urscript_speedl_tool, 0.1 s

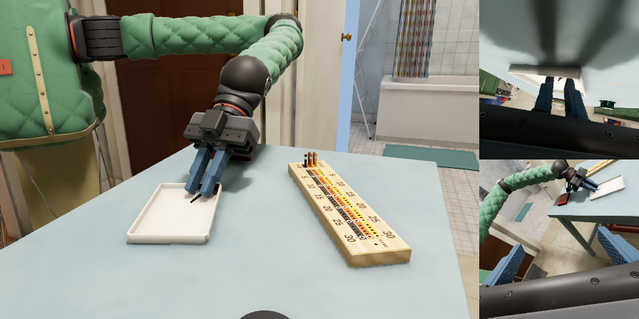R -520 -19 479, 85 39 36, 22 36 -91, 110. L -68 219 473, -36 66 -66, 88 0 -48, 17. Camera 1038, -1 35 94, 100 3 0

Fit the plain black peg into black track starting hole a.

speedl(in_tool([0.000, 0.000, 0.000, 0.00, 0.00, 0.00]), a=5) # right
rq_move(0) # right
speedl(in_tool([0.000, 0.000, 0.000, 0.00, 0.00, 0.00]), a=5) # left
rq_move(254) # left
